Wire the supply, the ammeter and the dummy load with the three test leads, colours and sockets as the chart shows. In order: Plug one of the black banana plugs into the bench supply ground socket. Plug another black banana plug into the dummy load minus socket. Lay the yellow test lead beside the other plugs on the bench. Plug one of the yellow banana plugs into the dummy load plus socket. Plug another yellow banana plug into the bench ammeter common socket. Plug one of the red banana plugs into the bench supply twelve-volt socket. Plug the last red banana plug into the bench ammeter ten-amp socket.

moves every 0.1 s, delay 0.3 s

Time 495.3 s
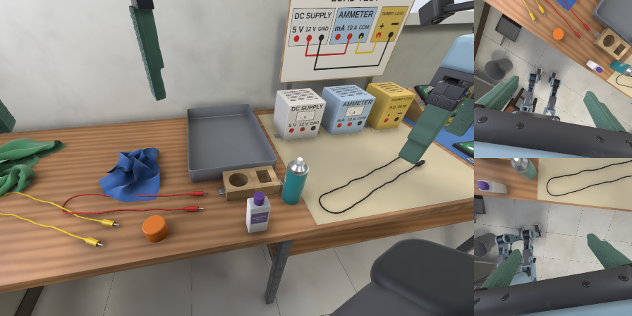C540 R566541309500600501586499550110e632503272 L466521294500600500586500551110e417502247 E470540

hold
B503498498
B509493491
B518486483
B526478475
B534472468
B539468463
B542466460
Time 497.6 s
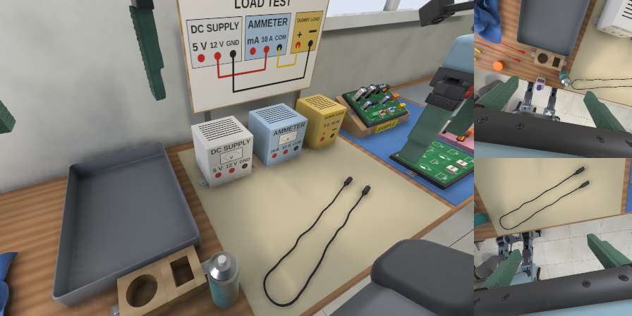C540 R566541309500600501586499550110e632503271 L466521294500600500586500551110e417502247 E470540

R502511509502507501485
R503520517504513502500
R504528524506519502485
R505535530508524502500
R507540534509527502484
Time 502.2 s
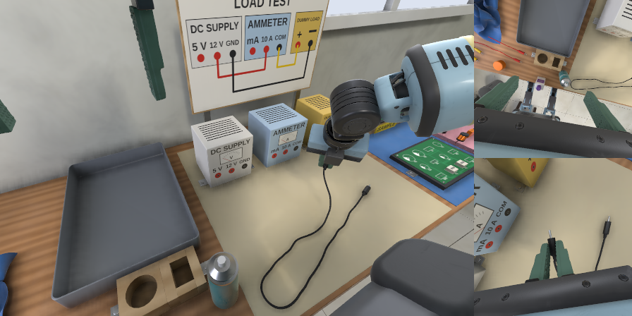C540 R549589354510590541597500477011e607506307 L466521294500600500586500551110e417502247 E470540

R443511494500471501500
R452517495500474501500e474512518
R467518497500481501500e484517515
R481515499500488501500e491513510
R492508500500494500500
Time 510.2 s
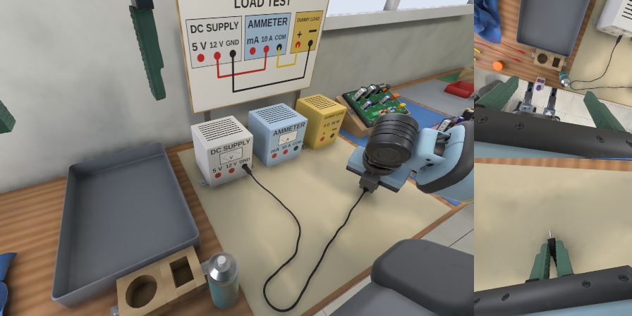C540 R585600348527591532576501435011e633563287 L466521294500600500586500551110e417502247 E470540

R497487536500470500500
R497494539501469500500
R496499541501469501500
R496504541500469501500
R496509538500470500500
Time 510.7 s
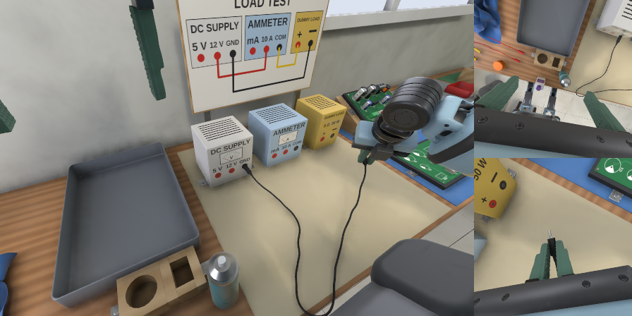C540 R584589364510591540597500477011e633558290 L466521294500600500586500551110e417502247 E470540

R497515532501471500500
R498518526501474500500
R499517518500481500500
R500512511500488500500
R500507505500494500500
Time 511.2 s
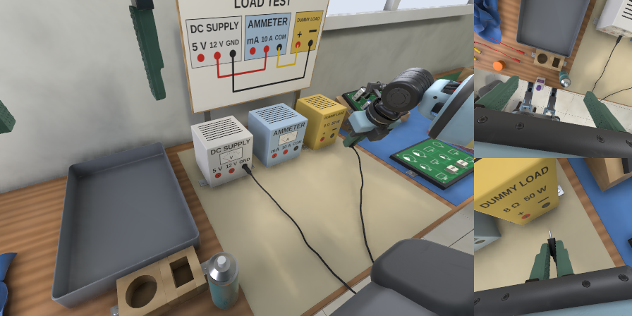C540 R582593383487591540595500531011e630540297 L466521294500600500586500551110e417502247 E470540

hold
hold
hold
hold
hold
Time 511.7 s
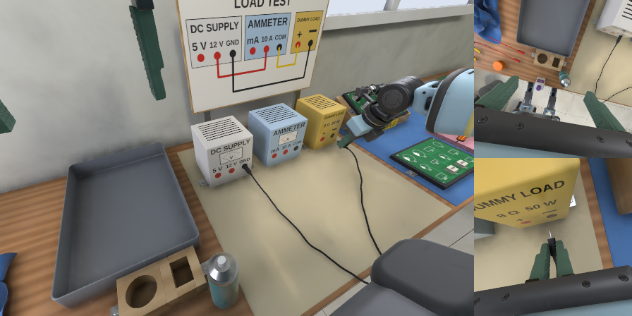C540 R581597388481591538589500546011e627535300 L466521294500600500586500551110e417502247 E470540

R500501499
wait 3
R502499507
R503498513
R501498514
R498499511
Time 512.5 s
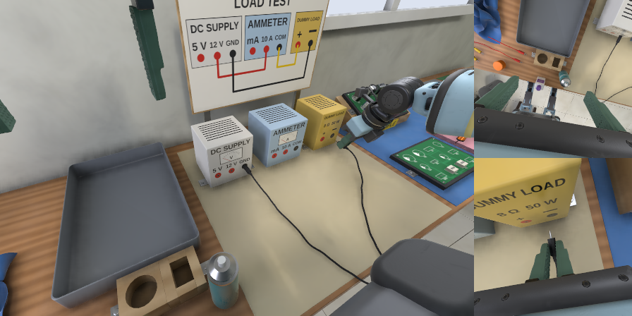C540 R581597388481591537589500546011e626534300 L466521294500600500586500551110e417502247 E470540

R497499509
R497499508
R498500505
hold
hold
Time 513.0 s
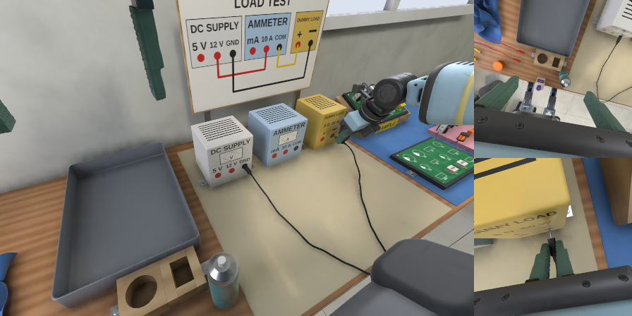C540 R580597394481591537589500546011e621528305 L466521294500600500586500551110e417502247 E470540

hold
R499499506
R497499510
R495499513
R495499514
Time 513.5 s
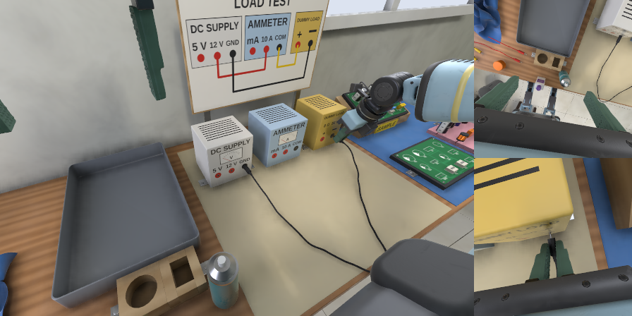C539 R580597395480591537589500546011e620528306 L466521294500600500586500551110e417502247 E470540

hold
R497499511
hold
hold
R498499509
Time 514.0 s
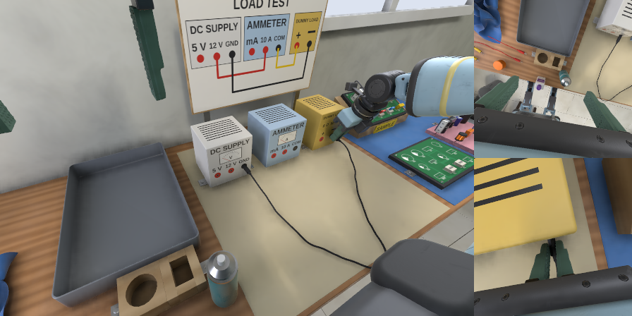C539 R578597397481592535589501546011e616526310 L466521294500600500586500551110e417502248 E470540

R498499508504501501504
R498499506
R499499504503500501510
R499499502502500501506
R501501497500501500507
R502497497
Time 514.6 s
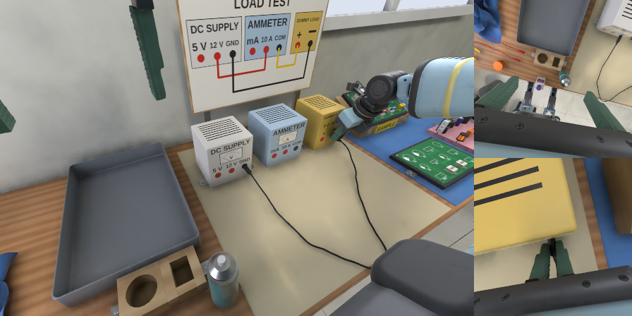C540 R578596398480591537589500546022e617526308 L466521294500600500586500551110e417502247 E470540

R502491496500500500506
R503483492
R505475488
R508468481
R510463474e525531478
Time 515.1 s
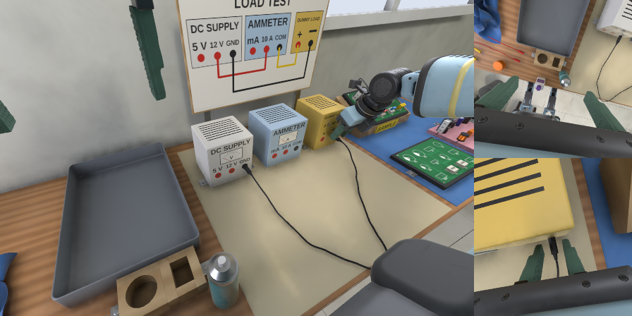C540 R579593395480591537589500546032e620527305 L466521294500600500586500551110e417502247 E470540

R510461466499500500500
R510462459497501499506
R507464452496502498500
R505466447496502498504
R504467443495503498500
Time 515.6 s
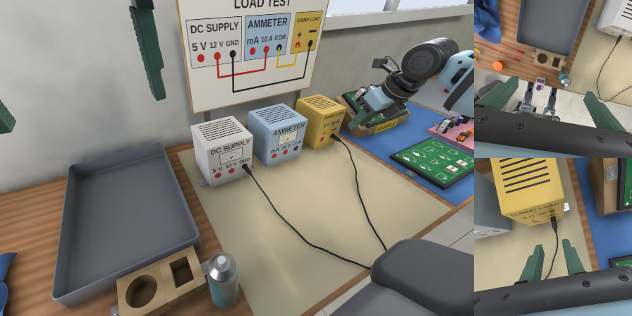C540 R585573380481591537589500545038e631546295 L466521294500600500586500551110e417502247 E470540

R504469445494503497504e502507495
R503477458495502498500e504496495
R502486473e505493494
R502490480497500499500e506490493
R502490481497501499500e508486490
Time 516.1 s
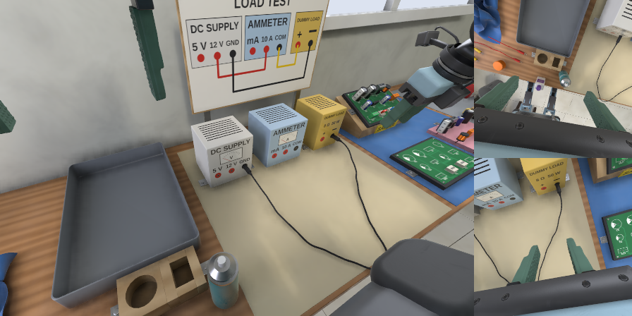C539 R588557353486594531591500541046e632558291 L466521294500600500586500551110e417502247 E470540

R501489481498501499500e507485491
R501489482498501499503e507485491
R502490482498501499500e507484490
R502490482498501499500e508485488
R501490483e507486489
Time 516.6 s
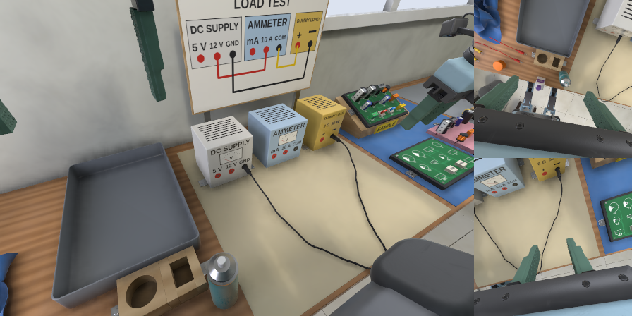C540 R588552342488595528592500540049e636552287 L466522294500600500586500551110e417502247 E470540

R501490483498501500500e506487489 Le500501500
R501490483498501499500e505486489 Le500502500
R501490484e504488489
R501491486499501499500e503490491
R501495492e502494495
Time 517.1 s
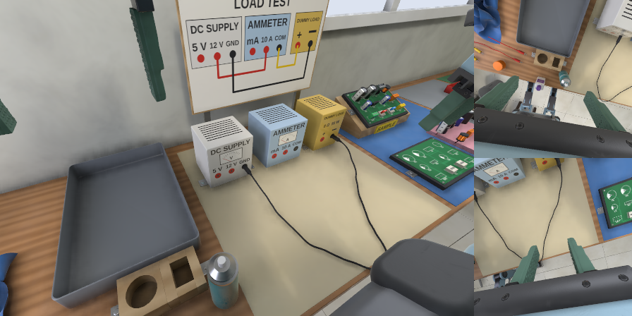C540 R589547333489596525592500539049e639544280 L466521294500600500586500551110e417502247 E470540

R500499498e500497499
hold
hold
hold
hold
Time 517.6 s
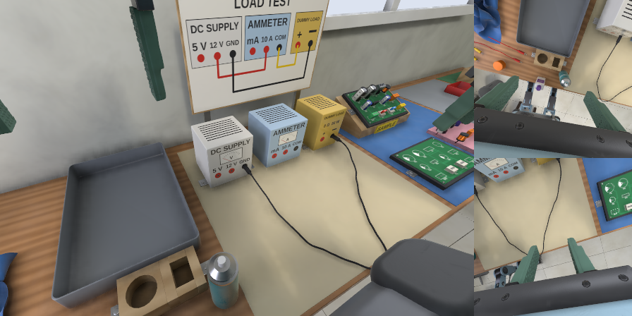C540 R589545329490597524593500538049e640541278 L466521294500600500586500551110e417502247 E470540

E510501
E534503
E568506
E600510
E620512
E623512
E607510
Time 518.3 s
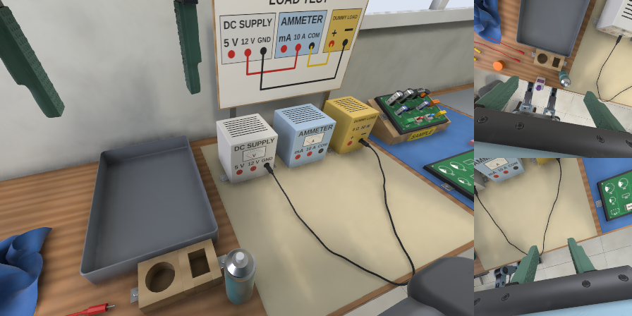C541 R609544307496597526599500516049e648541246 L481521301500600500595500530110e424502266 E483541

E576507
hold
hold
hold
hold
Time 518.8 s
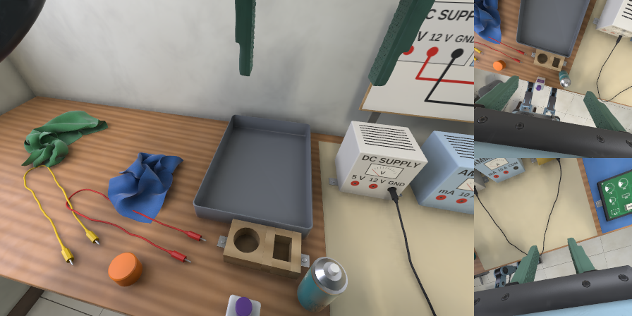C544 R633543244509597524594500465049e636540171 L519520301500600500598500479110e452501299 E513544

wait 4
L500501500499499499500
L500501501498498498500
L499502503497497498500e492500501
L499503503496495497500
L499503503495494495500e488503504
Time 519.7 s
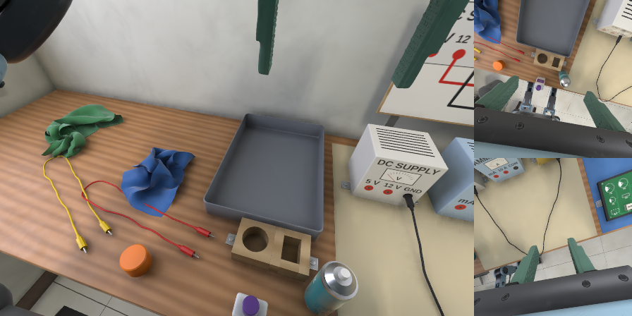C544 R633543241510597524593500463049e635540169 L521520301501600499598499478110e452501301 E514544

L499504505494492494500e485502504
L498505506492491493500e482503505
L498505506491489492500e478505505
L497505507489487491500e477507506
L497504508488485490500e474507505
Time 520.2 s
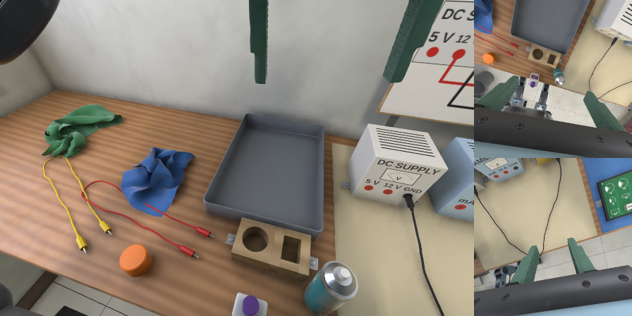C544 R633543241510597524593500463049e635540168 L520522303509599491599490490110e445502303 E514544

L497504509486483490500e472507504
L496503511484482489500e470508504
L495501513482480488500e467510503
L494500515480478488500e465513502
L493499518478476488500e462513499
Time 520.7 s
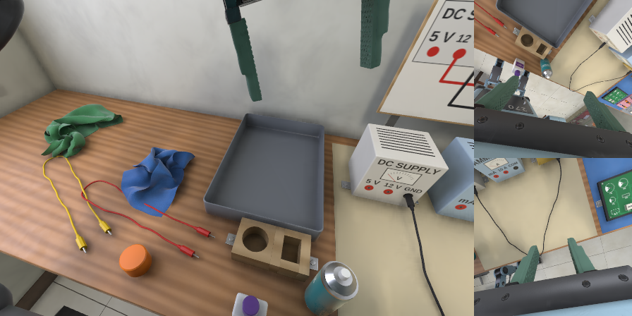C544 R633543241510597524593500463049e635540169 L518524307532592475594473521110e431506305 E514544

L491497522477474487500e461512497
L488496527475472486500e459515495
L485495531472470486500e459517493
L480495537470469486500e458518490
L475496542468468485500e458518487
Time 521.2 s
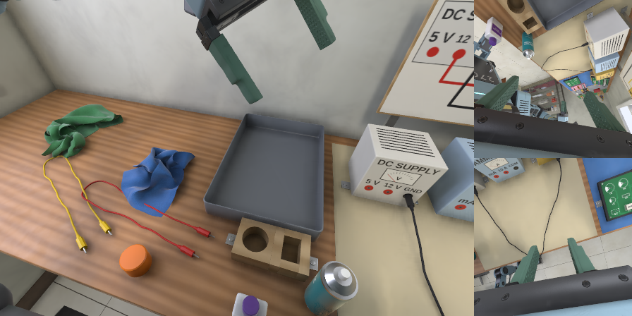C544 R633543241510597524593500463049e635540169 L514524317565567465567472569110e411513304 E514544

L468499548466466484500e456521483
L459504554464464483500e457521480
L450508557463464482500e458521476
L441515559462463481500e460521473
L430524560460461480500e461521469
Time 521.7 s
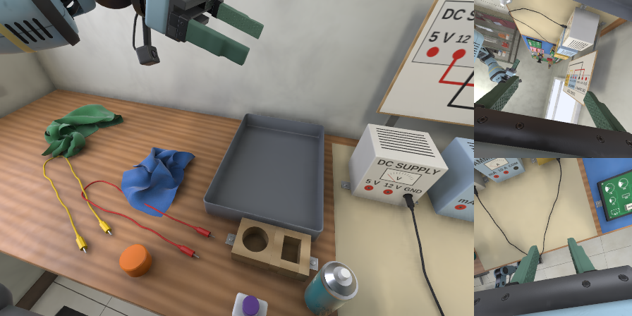C544 R633543241510597524593500463049e635540169 L501522339595528487509514599110e389523296 E514544

L421532556460461479500e464519466
L415540551461461478500
L413543545463461478500
L414544538465461478500
L419542531468462478500
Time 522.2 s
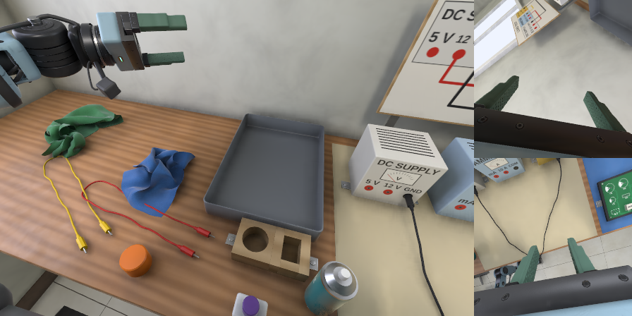C544 R633543241510597524593500463049e635540169 L464535369589503546470580552110e369534280 E514544

L426539526471464479500
L434535521474465481500
R500500500 L442529517477466482500
L451525513479468483500
L459520510480470484500
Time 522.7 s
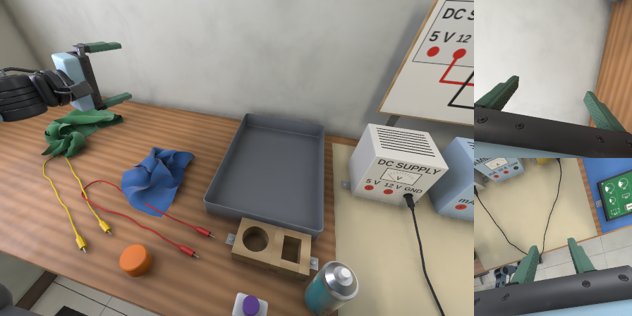C544 R633543241510597524593500463049e635540169 L420557386542518589499598481110e362538270 E514544

L467518506481472485500
L474516501482473486500e507498513
L479515497483474487500
L483514492483476488500
L487511489483477489500
